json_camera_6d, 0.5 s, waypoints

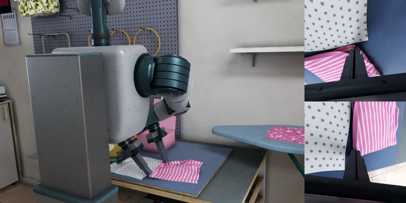R -18 345 1456, 61 79 5, 66 -47 -58, 1. L 71 312 1595, 34 94 1, 53 -20 82, 2. Base. Camera 657, -4 -98 -20
{"right": {"position": [-0.018, 0.345, 1.456], "rotation": [0.439, -0.386, 0.811, 0.661, -0.473, -0.582], "gripper": 0.001}, "left": {"position": [0.071, 0.312, 1.595], "rotation": [-0.776, 0.271, 0.570, 0.533, -0.200, 0.822], "gripper": 0.002}, "base": [0.000, 0.000, 0.000]}

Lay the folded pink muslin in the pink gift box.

{"right": {"position": [-0.016, 0.339, 1.455], "rotation": [0.439, -0.383, 0.812, 0.663, -0.473, -0.581], "gripper": 0.000}, "left": {"position": [0.065, 0.286, 1.595], "rotation": [-0.777, 0.271, 0.568, 0.531, -0.201, 0.823], "gripper": 0.023}, "base": [0.000, 0.000, 0.000]}
